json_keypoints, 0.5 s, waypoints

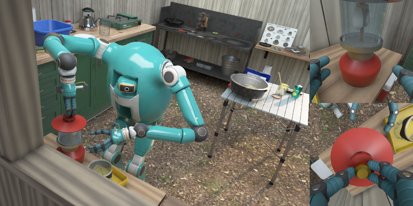R 525 -24 272, 0 0 -100, 50 86 -1, 19, tips 0 -18 146, 12 18 146, -12 17 146. L 457 57 108, 62 -74 -26, -77 -64 0, 108, tips 0 63 146, 12 -62 146, -12 -62 146. Base. Camera 1249 728 912, -79 -38 -48, -49 86 13
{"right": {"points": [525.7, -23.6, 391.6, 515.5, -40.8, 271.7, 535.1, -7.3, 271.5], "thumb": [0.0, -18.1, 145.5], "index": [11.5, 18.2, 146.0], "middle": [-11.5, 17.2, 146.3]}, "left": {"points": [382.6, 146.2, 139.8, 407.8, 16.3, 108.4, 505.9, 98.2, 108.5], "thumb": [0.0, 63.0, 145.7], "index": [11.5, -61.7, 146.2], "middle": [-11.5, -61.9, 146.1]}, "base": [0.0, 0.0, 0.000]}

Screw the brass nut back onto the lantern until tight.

{"right": {"points": [525.7, -22.7, 390.4, 513.1, -22.5, 270.5, 537.0, -22.8, 270.3], "thumb": [0.0, -10.1, 143.1], "index": [11.5, 13.0, 144.5], "middle": [-11.5, 11.6, 144.6]}, "left": {"points": [382.7, 146.3, 140.0, 407.7, 16.3, 108.6, 506.2, 98.5, 108.9], "index": [11.5, -61.8, 146.1], "middle": [-11.5, -62.0, 146.1]}, "base": [-0.1, 0.0, 0.000]}
